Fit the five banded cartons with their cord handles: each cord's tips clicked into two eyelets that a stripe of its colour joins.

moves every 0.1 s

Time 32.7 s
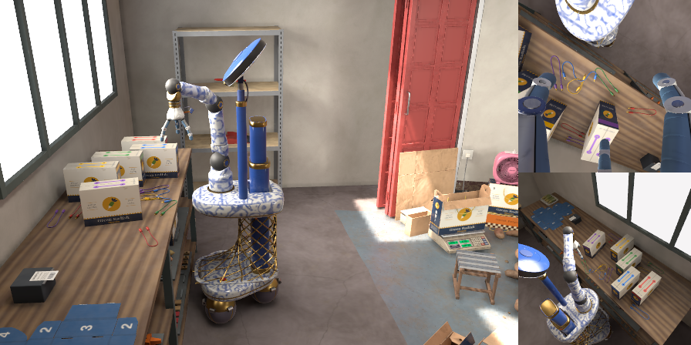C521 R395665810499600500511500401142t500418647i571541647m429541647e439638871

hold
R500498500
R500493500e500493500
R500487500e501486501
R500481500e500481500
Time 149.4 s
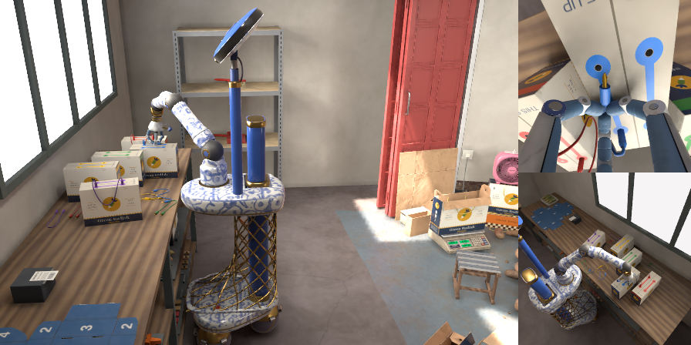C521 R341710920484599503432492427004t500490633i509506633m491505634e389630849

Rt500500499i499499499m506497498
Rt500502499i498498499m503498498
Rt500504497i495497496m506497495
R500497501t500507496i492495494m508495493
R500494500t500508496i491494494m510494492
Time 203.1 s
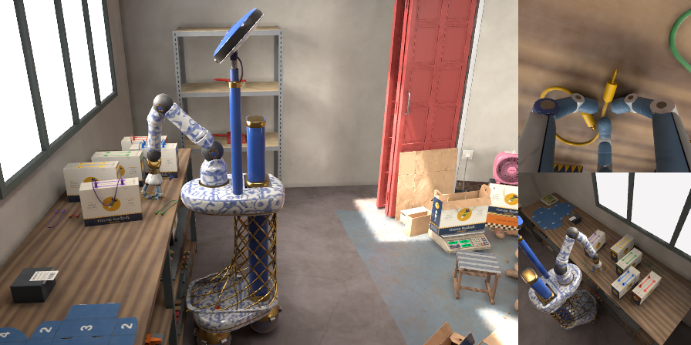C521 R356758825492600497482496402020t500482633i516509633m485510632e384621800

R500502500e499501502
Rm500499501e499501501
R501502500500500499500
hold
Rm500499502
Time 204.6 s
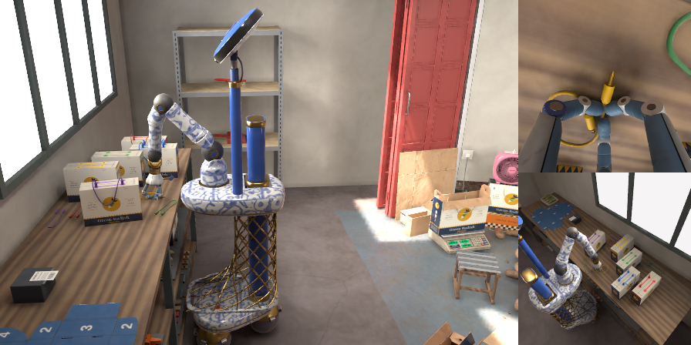C521 R357757825492600497481496402010t500490634i508505634m482509632e385621800

Rt500501499i497498498
Rt500504497i494496495m504498498
Rt500506495i491494493m507496496
R500500499t500507495i489493492m509495496
R500496499m506497497
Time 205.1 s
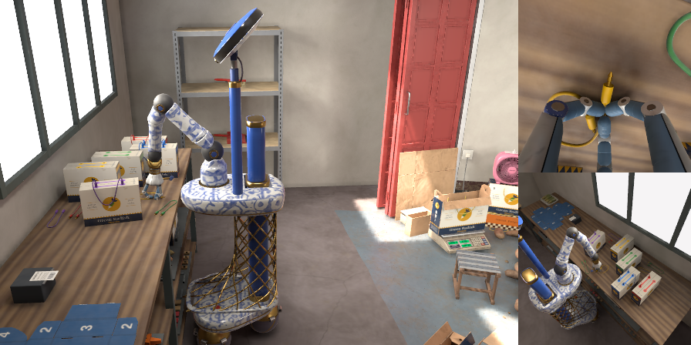C521 R357758825492600497481496402005t500492633i507505634m488507630e385621800

R500492500
R500491500t500507495
R500491500
R500487500
R501482500
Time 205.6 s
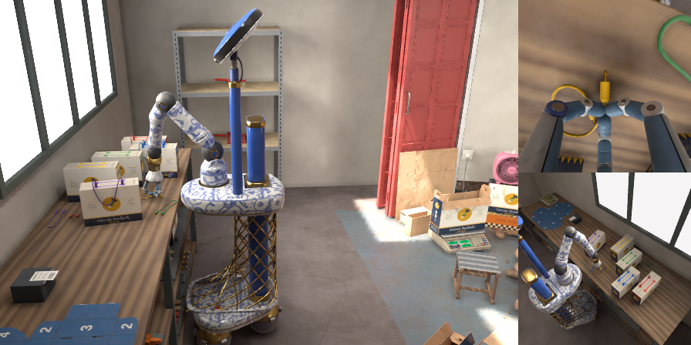C521 R356752824492600497482496402002t500493633i507506634m491505628e389618798

R501480500
R500481500
R500485500
R500491500
R500496500
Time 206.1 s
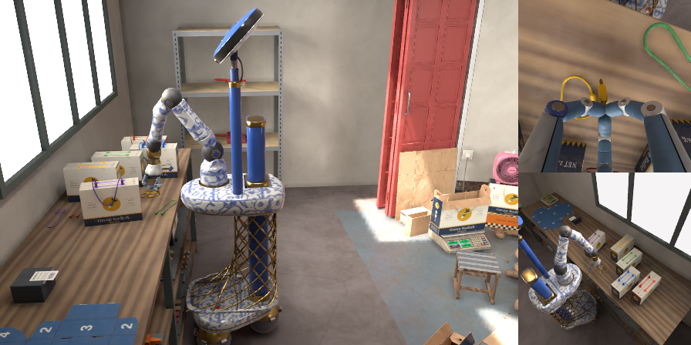C521 R357743825492600497481496402002t500493633i507506634m491505628e396613796

R500499500
hold
hold
hold
R499496500
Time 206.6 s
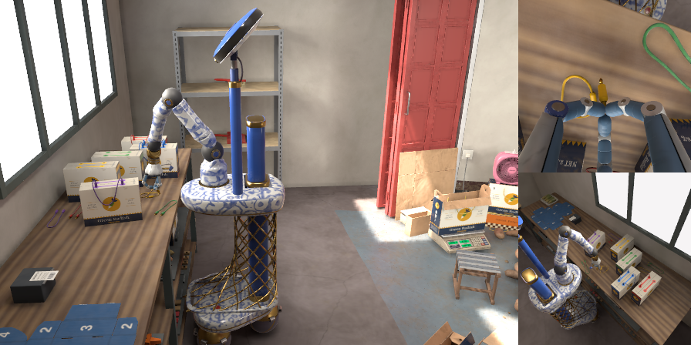C521 R357743825492600497481496402002t500493633i507506634m491505628e396613796

R498492501500501499500
R497485501
R496479500500501500500
R495472501500502499500e517492494
R493466501500503499500e520492493
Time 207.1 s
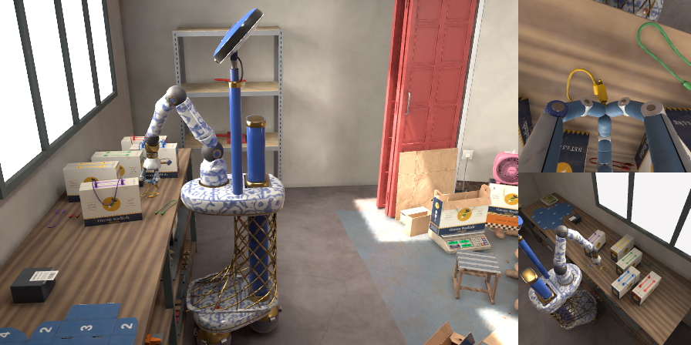C521 R355733825493600498479496402002t500493633i507506634m491505628e403610794

R491459501500503499500e523490498
R490452502500504499500e525489502
R488446503500504499500
R486442502501504500500
R485440503501505502500
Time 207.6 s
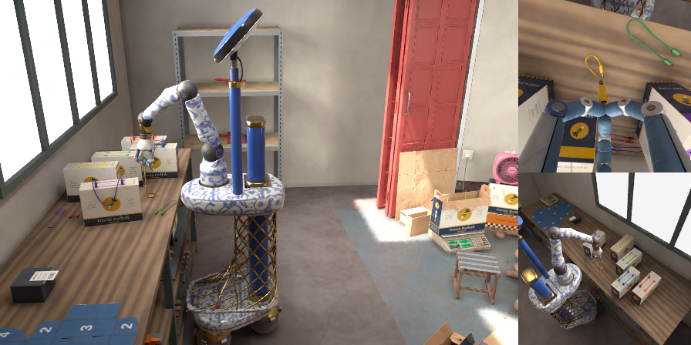C521 R349709826493600498473496404002t500493633i507506634m491505628e417604796

R484440504501506503500e522493514
R483441504501506505500e518495513
R481441503501505507500
R480441503501505508500
R480441504501506509500
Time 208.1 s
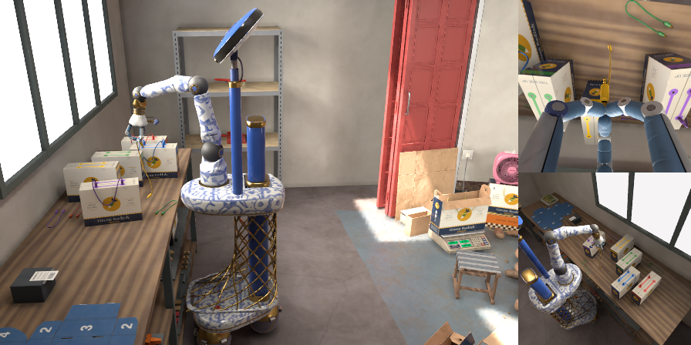C521 R339673828482598502462495407002t500493633i507506634m491505628e428601805

R479441503501506511500
R478441504501506512500
R478442504501506513500
R477442502500506513500e490502485
R476443503500506513500e482504478
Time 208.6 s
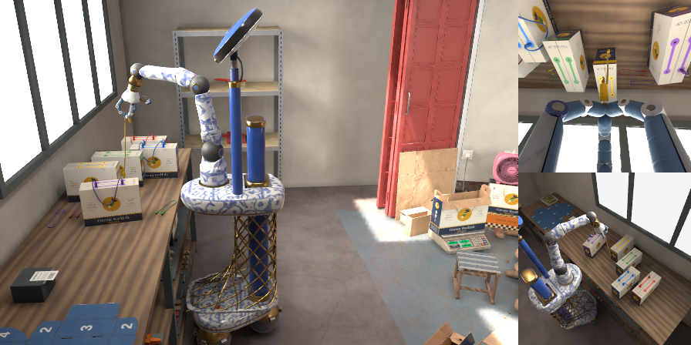C521 R327641830462592506453487412002t500493633i507506634m491505628e427601805

R474447502500505513500e478506481
R470455502500504514500e477507487
R467462502499504515500e476507491
R466470500499504514500
R467477499499503513500
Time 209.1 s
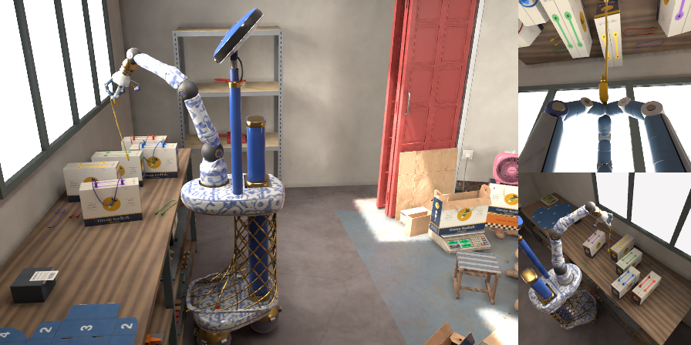C521 R311617831441580510450475417002t500493633i507506634m491505628e414605798

R469484499499502512500
R471490500499502511500
R474496499499502509500
R478500498499501507500
R485503498500500505500
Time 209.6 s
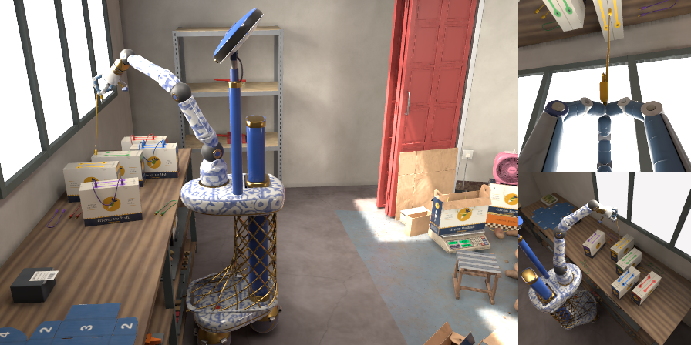C521 R296613831429570511453465419002t500493633i507506634m491505628e407608797

R491502500500500504500
R495500500
R498500500
hold
hold
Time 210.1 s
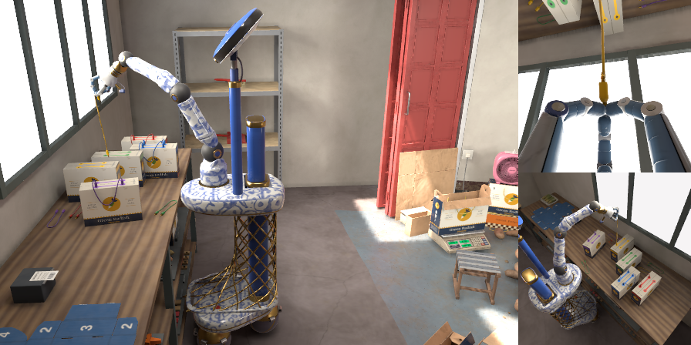C521 R293614831427567511454463419002t500493633i507506634m491505628e406608797

hold
hold
hold
hold
hold
